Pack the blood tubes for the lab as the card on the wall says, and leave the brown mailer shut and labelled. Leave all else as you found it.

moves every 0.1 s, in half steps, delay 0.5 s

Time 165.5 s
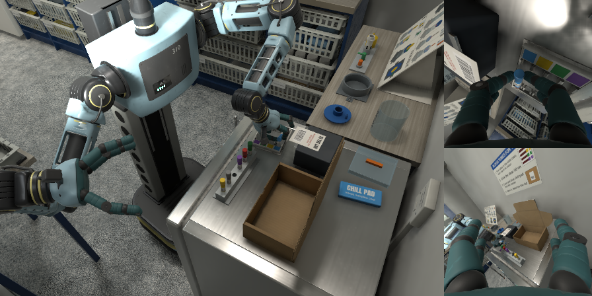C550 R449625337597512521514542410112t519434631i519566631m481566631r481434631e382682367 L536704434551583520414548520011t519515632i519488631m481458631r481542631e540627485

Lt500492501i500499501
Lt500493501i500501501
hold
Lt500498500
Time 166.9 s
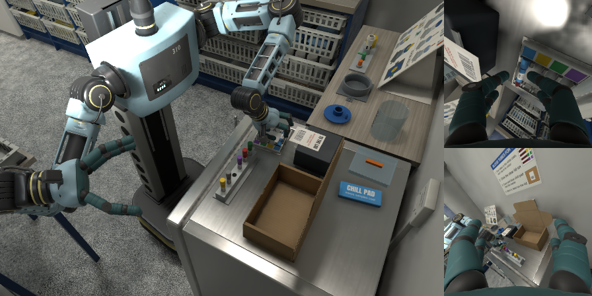C550 R449625337597512521514542410112t519434631i519566631m481566631r481434631e382682367 L534700435550584520414547520027t519521631i519479631m481458631r481542631e540624488

L389476385439510548500
L390494381435510546500
L394508377435512544500
L402518379435512540500
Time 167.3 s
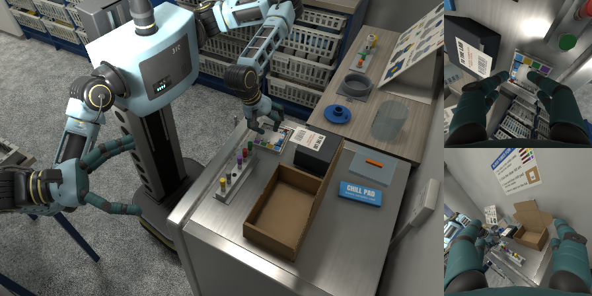C550 R449625337597512521514542410112t519434631i519566631m481566631r481434631e382682367 L521687425534594501407534514027t519521631i519479631m481458631r481542631e540621490

L419518397446512533500
L439516420456510525500
L461510451471506516500
L480506475
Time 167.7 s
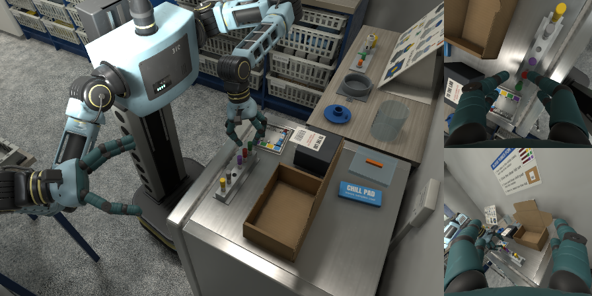C550 R449625337597512521514542410112t519434631i519566631m481566631r481434631e382681367 L504683405510594468402514511027t519521631i519479631m481458631r481542631e540626486

hold
hold
hold
hold
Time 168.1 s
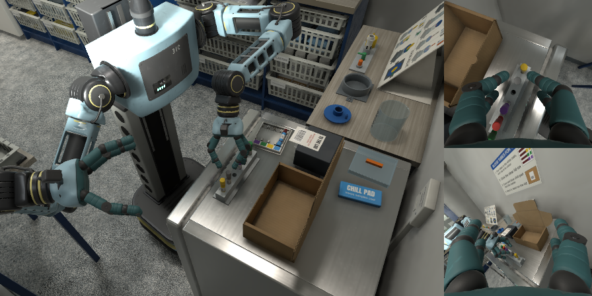C550 R449625337597512521514542410112t519434631i519566631m481566631r481434631e382681367 L491686388493582443401501514027t519521631i519479631m481458631r481542631e539634481

L500516500
L500534500
L500548498
L500552500
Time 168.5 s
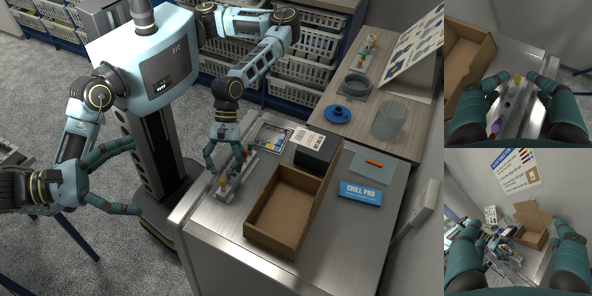C550 R449625337597512521514542410112t519434631i519566631m481566631r481434631e382681367 L489686385490579439401500515027t519521631i519479631m481458631r481542631e539635481

L500546500e497514492
L498536502498500498500e497512492
L500524504
hold
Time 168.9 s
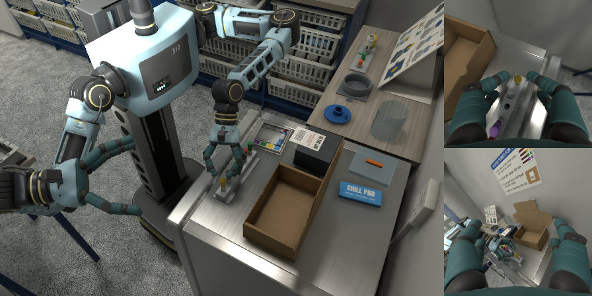C550 R449625337597512521514542410112t519434631i519566631m481566631r481434631e382681367 L489692385490579439401500515027t519521631i519479631m481458631r481542631e539638480

L500504504500500500500
hold
hold
hold
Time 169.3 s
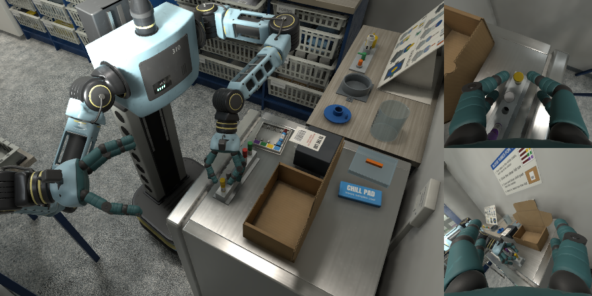C550 R449625337597512521514542410112t519434631i519566631m481566631r481434631e382681367 L489697385491579439401500515027t519521631i519479631m481458631r481542631e539640479

Lt500491500i500509500
hold
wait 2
Lt500497499i500505499
Lt500495499i500507499
